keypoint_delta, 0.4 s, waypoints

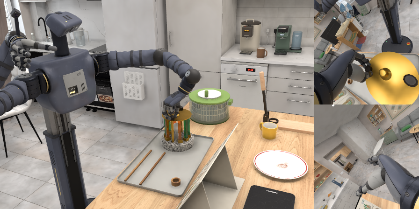R -368 220 958, 92 13 -37, -37 -5 -93, 96, tips 15 -12 123, 21 106 124, 4 106 125, -13 107 122, -28 104 102. L 34 677 1412, 0 100 0, 97 0 25, 16, tips 18 -31 125, 24 -62 125, 6 -62 125, -10 -43 56, -22 -42 51. Camera 866, -2 40 92, 100 6 0

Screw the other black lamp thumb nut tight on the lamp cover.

R499499501501501501501501501 L500499502507500502491500498t500505500i500496500m500495500r500500500l500500500
